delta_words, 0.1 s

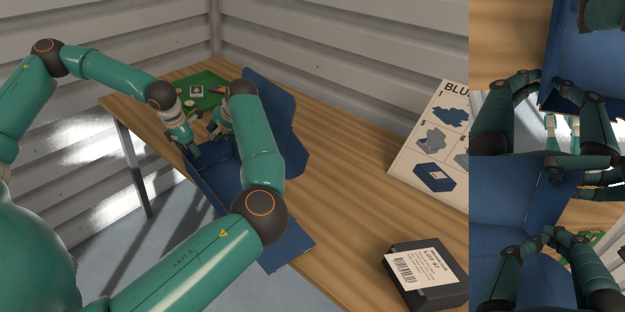R -43 517 686, -25 85 46, -80 -45 39, 0, tips 0 -3 144, 12 0 146, -12 5 147. L -122 568 661, 21 96 18, 64 1 -77, 14, tips 0 15 143, 12 -15 144, -12 -17 144. Base. Camera 1424, 0 65 76, 100 0 0

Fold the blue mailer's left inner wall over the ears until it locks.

R right 12 up 11 near 32 tipnear 5 cw 6 tipright 1t500502499i500499499m500496498 L right 3 down 1 away 1 tipaway 4 cw 3 tipright 5 close 14t500499500i500500501m500502500 B500500500
